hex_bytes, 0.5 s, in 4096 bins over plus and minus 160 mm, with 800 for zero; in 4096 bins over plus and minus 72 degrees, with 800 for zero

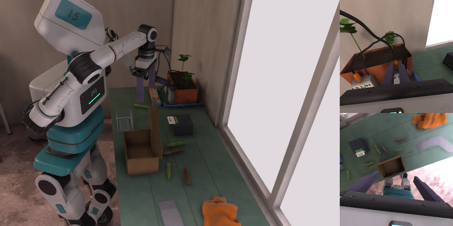R -68 622 1123, 0 100 0, -28 0 -96, 128. L 62 919 1779, 93 37 5, 5 0 -100, 14. Base. Camera 1052, 3 54 84, 100 -6 0

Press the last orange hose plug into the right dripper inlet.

80080080080080080000072580884B8067C67FAFFF800800800
